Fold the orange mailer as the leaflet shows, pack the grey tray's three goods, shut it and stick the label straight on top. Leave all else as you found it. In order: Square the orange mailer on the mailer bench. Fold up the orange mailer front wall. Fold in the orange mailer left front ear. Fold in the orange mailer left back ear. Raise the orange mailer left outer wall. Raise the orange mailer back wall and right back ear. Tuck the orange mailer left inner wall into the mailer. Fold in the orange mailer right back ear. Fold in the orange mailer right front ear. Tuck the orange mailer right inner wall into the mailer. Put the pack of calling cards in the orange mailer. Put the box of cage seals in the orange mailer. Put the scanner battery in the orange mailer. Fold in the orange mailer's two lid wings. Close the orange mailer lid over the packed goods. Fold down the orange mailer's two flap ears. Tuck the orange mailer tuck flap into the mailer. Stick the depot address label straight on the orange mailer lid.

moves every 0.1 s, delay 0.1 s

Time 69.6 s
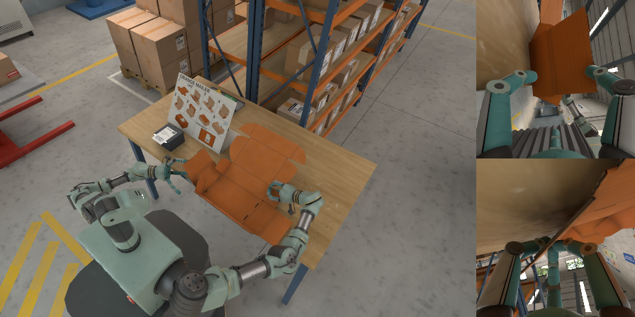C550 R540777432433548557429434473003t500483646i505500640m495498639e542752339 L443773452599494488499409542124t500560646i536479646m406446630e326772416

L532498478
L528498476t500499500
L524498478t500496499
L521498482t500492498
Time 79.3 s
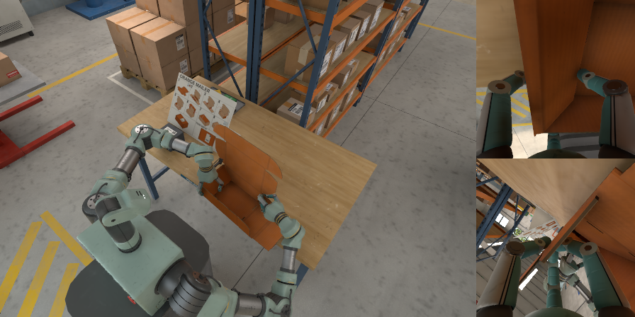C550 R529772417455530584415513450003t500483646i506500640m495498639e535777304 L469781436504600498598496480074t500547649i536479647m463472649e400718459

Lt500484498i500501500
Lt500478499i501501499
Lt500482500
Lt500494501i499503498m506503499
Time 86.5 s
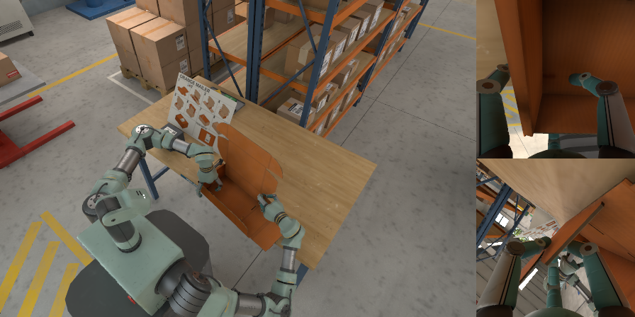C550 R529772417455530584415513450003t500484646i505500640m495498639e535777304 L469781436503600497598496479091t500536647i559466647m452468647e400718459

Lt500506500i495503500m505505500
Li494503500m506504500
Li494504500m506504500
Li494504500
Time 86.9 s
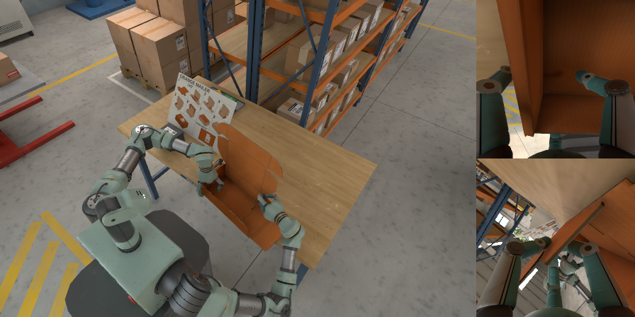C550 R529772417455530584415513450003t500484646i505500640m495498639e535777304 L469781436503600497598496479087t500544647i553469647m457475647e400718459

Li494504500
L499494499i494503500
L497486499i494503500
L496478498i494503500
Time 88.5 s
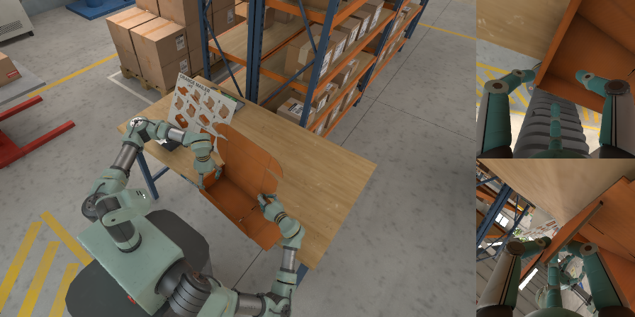C550 R529772417455530584415514450003t500484646i505500640m495498639e535777304 L467761435503600499598498521074t500545647i539478647m460477647e399707459

L501494500500478500500
L501494501500478500500
L501493501500479501500
L501493500500479501500
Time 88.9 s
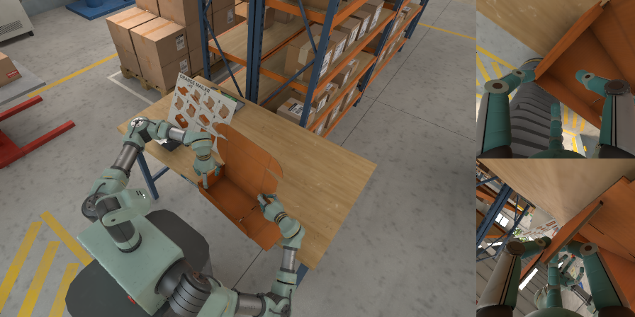C550 R529772417455530584415514450003t500484646i505500640m495498639e535777304 L468759435502600500586498550074t500545647i539478647m460477647e400707459

L501494500500479501500
L501494500500479500500
L501494501500479500500
L501494501500478500500
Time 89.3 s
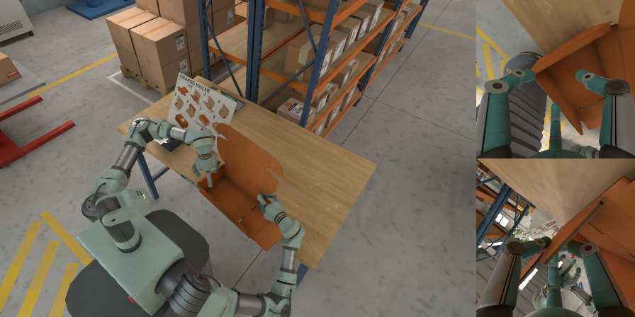C550 R529772417455530584415513450003t500484646i505500640m495498639e535777304 L469757436501600500572499569074t500545647i539478647m460477647e402707459

L501494500500478500500
L503496502499479501500
L506499506499479501500
L510503511500479501500
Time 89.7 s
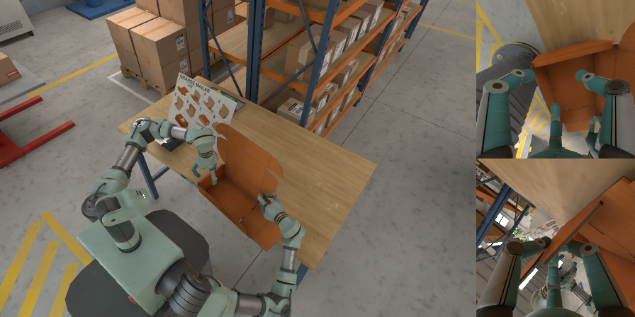C550 R529772417455530584415514450003t500484646i505500640m495498639e535777304 L470755436501600500547500588074t500545647i539478647m460477647e403707458

L513506515500478500500
L511506513500483500500
L506504508500490500500
hold
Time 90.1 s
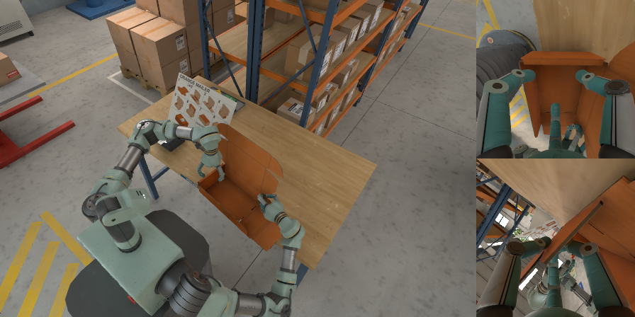C550 R529772417455530584415513450003t500484646i505500640m495498639e535777304 L474757441500600499524501597074t500545647i539478647m460477647e406709458

hold
hold
L498504501500501500500
L497510504500502500500
L497515506500503500500
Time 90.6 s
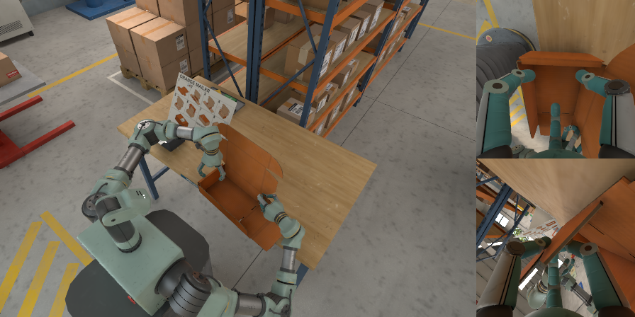C550 R529772417455530584415514450003t500484646i505500640m495498639e535777304 L475758442500600500523500597074t500545647i539478647m460477647e407710458

L497515506500503500500
L498514504
L498512501
L498510500
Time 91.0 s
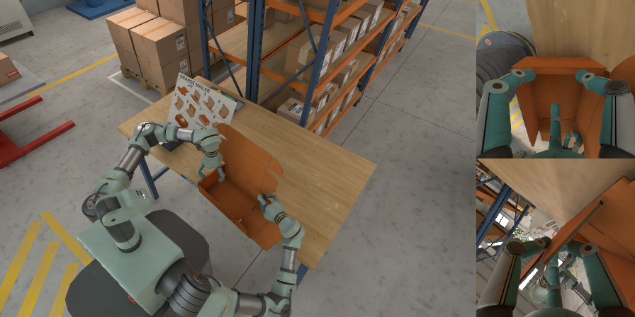C550 R529772417455530584415513450003t500484646i505500640m495498639e535777304 L474764444500600499526501597074t500545647i539478647m460477647e406713458

L499508499
L499510500
L499512500
hold
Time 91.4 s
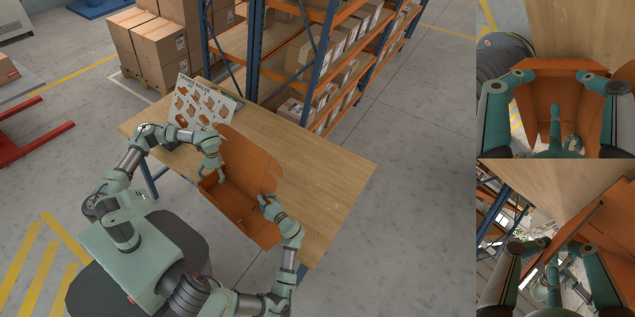C550 R529772417455530584415514450003t500484646i505500640m495498639e535777304 L474765444500600500526500596074t500545647i539478646m460477647e406714458

Lt500501500i500500502
hold
hold
L498510500
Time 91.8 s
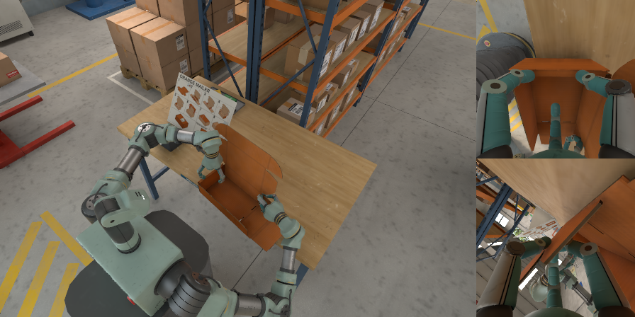C550 R529772417455530584415514449002t500484646i505500640m495498639e535777304 L474765444499600500526500597074t500544646i539477645m460477647e406714458

L498505500t500501501i500500503
L498499500
L498493500t500501501
L500486497500501498500
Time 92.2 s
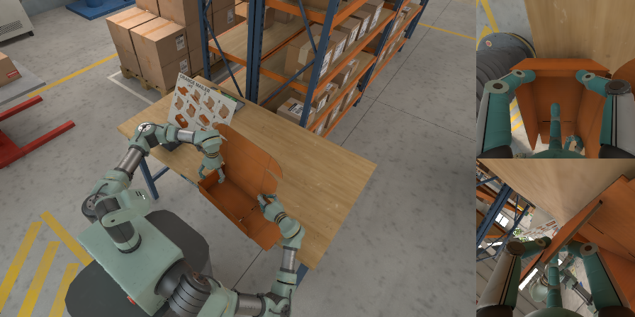C550 R529772417455530584415513449002t500484646i505500640m495498639e535777304 L474765444498600500526501596074t500545647i538477647m460477647e406713458

L508477485
L515473473501503498500i500501499
L515482473502508498500t500499500
L510495481504514498500
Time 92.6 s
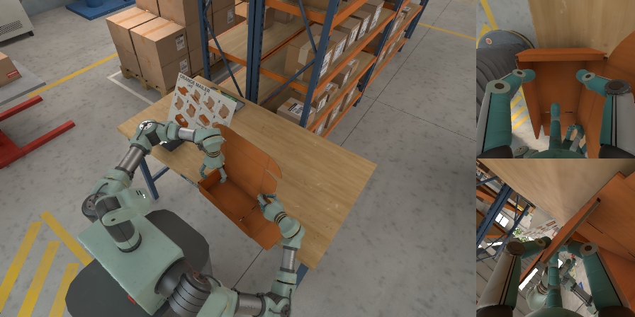C550 R529772417455530584415514450002t500484646i505500640m495498639e535777304 L477758438501600500529500596075t500546647i539478648m460477647e409709457

L505504489505518497500i500500499
L502506490505520497500
L501507490505520497500
L502507490505520497500
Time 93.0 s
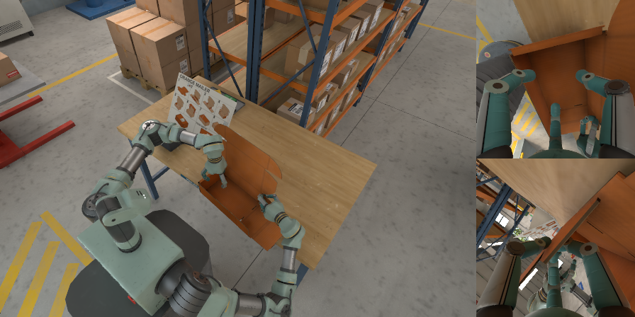C550 R529772417455530584415514450002t500484646i505500640m495498639e535777304 L480759434504600506549493587074t500545647i539478647m460477647e412708456

L503507490505520497500
L502506491505519497500
L501504494504513498500
hold
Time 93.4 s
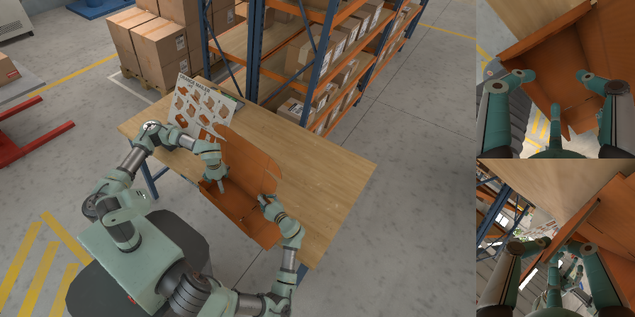C550 R529772417455530584415514449002t500484646i505500640m495498639e535777304 L481762431510599510569486571074t500545647i539478647m460477647e413709456

L499499499500501499500
hold
hold
L503511502
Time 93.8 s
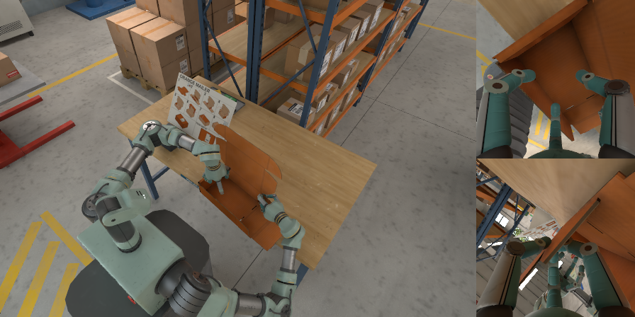C550 R529772417455530584415514450002t500484646i505500640m495498639e535777304 L482762430511599511571484569074t500545647i539478647m460477647e412709456

L507523504
L510533505
L510533505500499500500
L509529505500499501500
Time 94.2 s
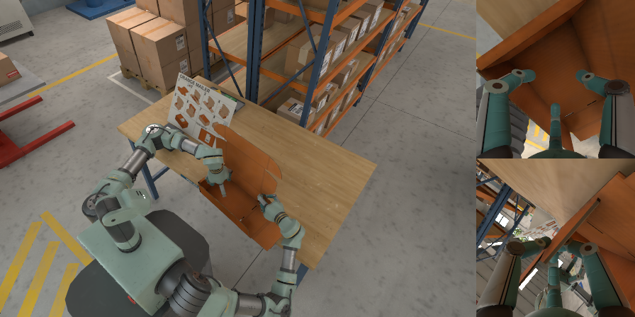C550 R529772417455530584415514450002t500484646i505500640m495498639e535777304 L484769431511599511570485569074t500545647i539478647m460477647e414714456

L507524505499500501500
L505521506498500501500
L504520506498500501500
L504518505499500501500
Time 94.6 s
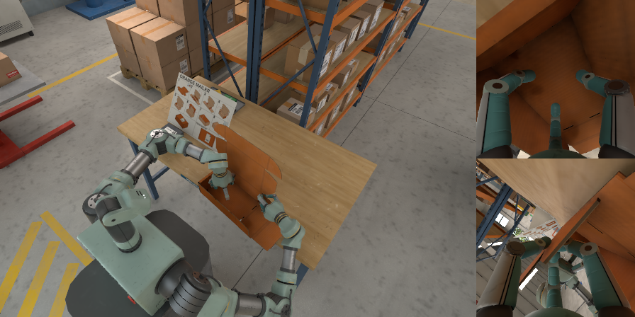C550 R529772417455530584415514450002t500484646i505500640m495498639e535777304 L487779433510599509570487570074t500545647i539478647m460477647e416720455

R500499500500499500500 L504514503499500501500
R505499501500497500500 L506508498500497500500
R511498502500494500500 L508503494500494500500e513508494
R515498503500492500500 L510503491500492500500m499501500
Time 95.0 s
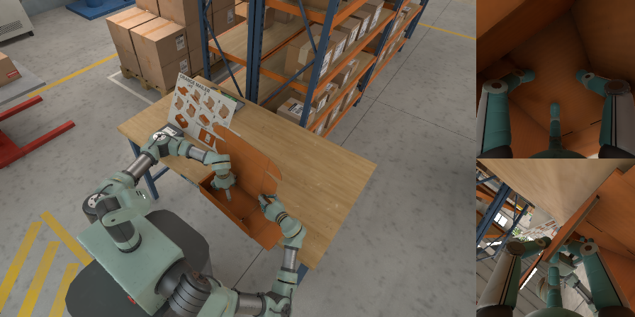C550 R530772418453530583416513448002t500484646i506500640m495498639e536777305 L490784434508599508569489571074t500545647i540478646m462477646e418723454

R516498503500492500500 L510503490500492500500i498498501
R510497502 L507502492
L502502495500497499500
Li497496501m498500501
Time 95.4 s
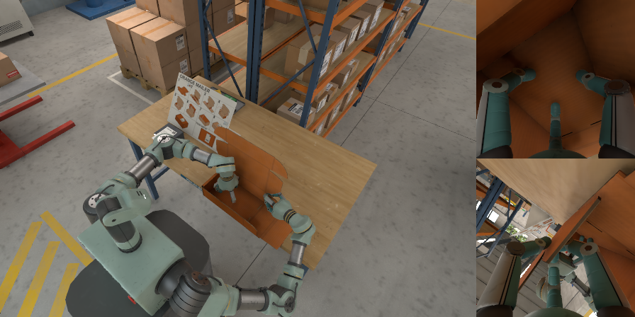C550 R535772418446530579421513441002t500484646i506500640m495498639e539773309 L493785432507599509563489577073t500545647i541480646m463478646e423724451

Lm497500501
Li497495500
L499503500m496499501
L500504501500501500500i498496501
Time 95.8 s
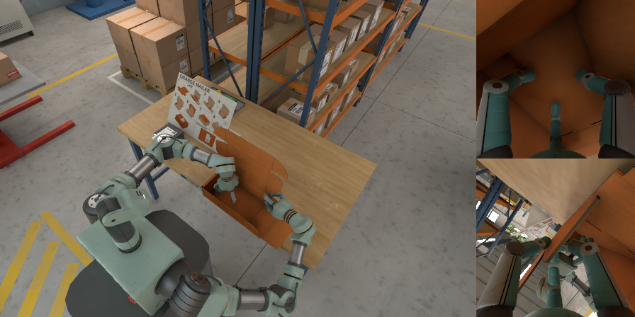C550 R535772418446530579420513441002t500484646i506500640m495498639e539772309 L493784432507599509563489577073t500545647i539478646m462479646e423725451

L501505503500502500500
Lm496499501
L500506502i499500501
R499498500
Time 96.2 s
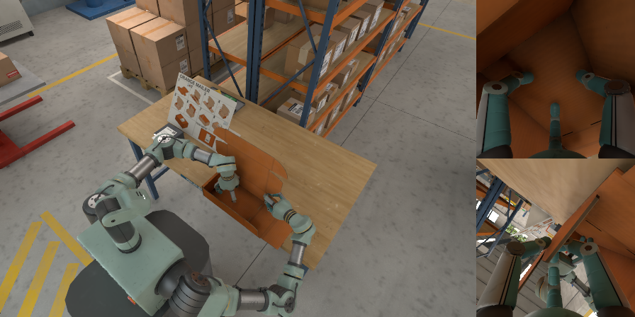C550 R535772418446530579420513441002t500484646i506500640m495498639e539772310 L494784432506599508564490576075t500545647i538474646m462476646e423724451

hold
Li500503501
Rt500492499i506507506m496507506
Rt500485500i512510505m488511506 Li500504501m496502502
Rt500487498 Li500505501
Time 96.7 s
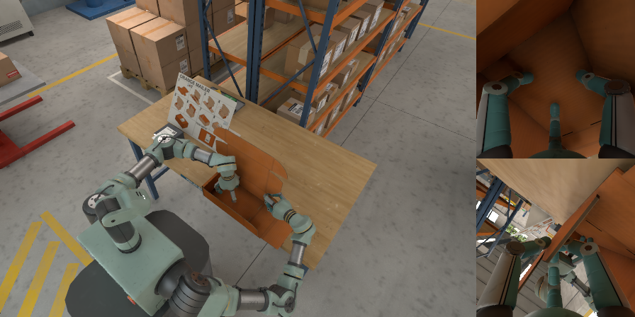C550 R535772418446530579420513441004t500482646i507501642m495499640e539772310 L494785432506600508564490576075t500545647i538474647m461476646e424724451

Rt500482500i511507502m489508503 L499505501m496502501
Rt500482501i512508502m488508502 Li501506501m495502501
Rt500487501i513508501m487507501
Rt500495501i513508501m487507501 Li501507500
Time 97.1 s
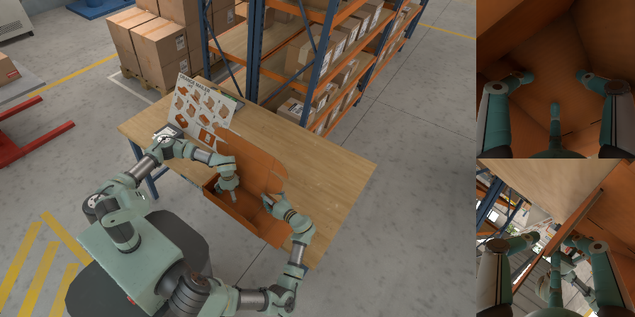C550 R535771418446530579420513441036t500464646i519511646m483510646e539772310 L494785432506600507564490576074t500545647i538474647m462477647e423725451

Ri513507500m487508500 Li502507500
Ri510506500m488507500 Li502507500
hold
Li501503500m495502500
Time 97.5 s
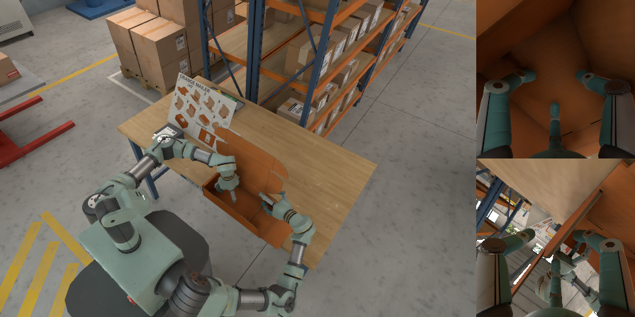C550 R535772418446530579420513441069t500455647i536521647m466520647e539772310 L494785432507600507564490576073t500545647i539479647m462477647e423725451

Li501502500m494503500
Li501501500
Li501500501
Li501499501
Li501499501m496502501
L499504500501500499500i501498501
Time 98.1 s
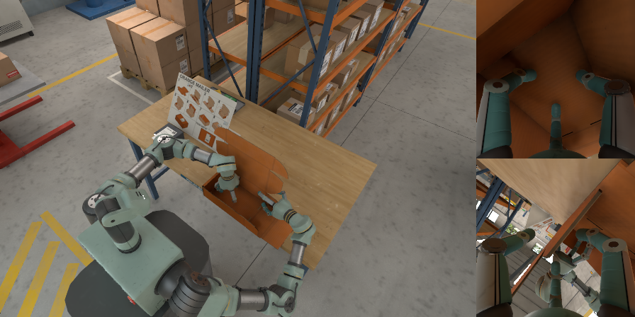C550 R535772418446530579420513441074t500455647i539523647m461522646e539772310 L494785433507599508564490576074t500545647i539480646m459478646e423725451

R499499501 Lm498501501
Li500497501
L498505500m499501501
R499499500 Li500497501m500501501
Li500497501m501500501
Li500496501
R502499498 Lm502500501
R508498494
R513497490 Li500495501m503500501
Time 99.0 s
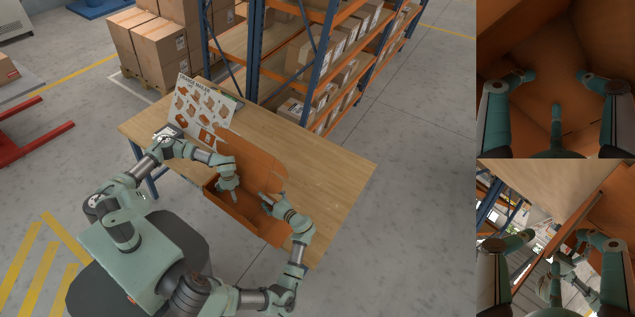C550 R535772418446530579421513441074t500455647i539523647m461522646e539772310 L494785433507599508564489576075t500545647i540479646m458478647e423725451

R516496489 Li499495501m503499501
R521495484 Lm504499501
R530494477 Li499495501
R538493471
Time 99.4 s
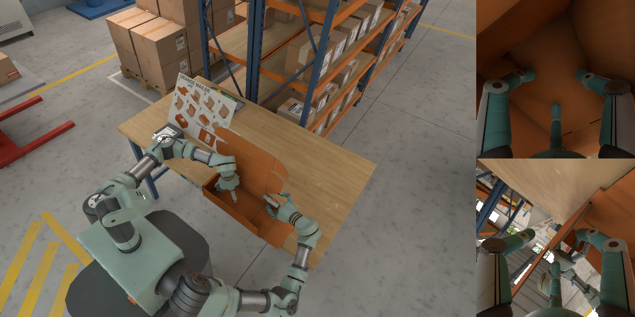C550 R540771415446530579420513441074t500455647i539523647m461522646e541770307 L494785433508599508564489576075t500545647i540479647m459478647e423725451

R541493468e511483488 Lm505500500
R533494473e508487492 Li498495501
R518496484
R505497495 Li498494501m505499500
